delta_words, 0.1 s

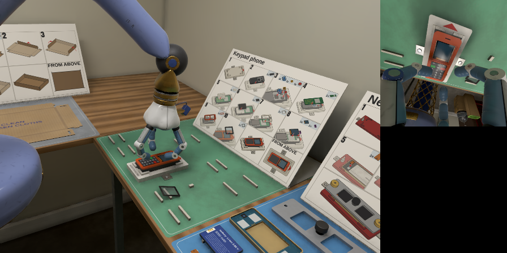R -61 422 681, -12 99 -7, 35 -3 -94, 46, tips 0 -32 134, 27 15 133, -27 15 133. Camera 1293, 3 44 90, 100 -7 0

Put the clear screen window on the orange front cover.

R right 6 up 1 near 13 tipaway 2 ccw 19 tipleft 1 open 4t500499500i502501501m498501501
